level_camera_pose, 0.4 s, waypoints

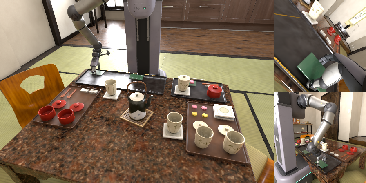R -330 653 1178, 0 100 0, -27 0 -96, 59, tips 14 2 105, 20 74 105, 5 74 105, -9 36 47. Base. Camera 996, -2 58 81, 100 3 0
R417663545500600500473500404059t500500500i500500500m500500500r500500500 B500500500

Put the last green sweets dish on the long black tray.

R417663545500600500473500404067t500496500i500503500m500503500
